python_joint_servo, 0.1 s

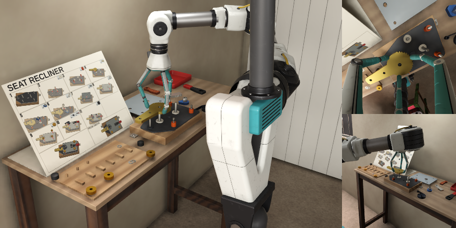R joints 124 60 -114 106 -76 87 13, 487 -251 96, 0 1 -100, -86 -51 0, 72, tips 0 -40 199, 37 22 199, -38 23 199. Torso joints 276. Base. Camera -307 791 708, 52 -73 -44, -81 -58 1
arm.servo_j([2.166, 1.040, -1.982, 1.853, -1.325, 1.521, 0.219])
arm.gripper.move(0.072)
arm.move_thumb(0.000, -0.040, 0.199)
arm.move_index(0.037, 0.022, 0.199)
arm.move_middle(-0.038, 0.023, 0.199)
torso.move(0.276)
base.move(0.000, 0.000, 0.000)

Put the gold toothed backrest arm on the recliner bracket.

arm.servo_j([2.145, 1.051, -1.985, 1.858, -1.335, 1.495, 0.213])
arm.gripper.move(0.057)
arm.move_thumb(0.000, -0.014, 0.193)
arm.move_index(-0.001, 0.004, 0.189)
arm.move_middle(0.001, 0.003, 0.188)
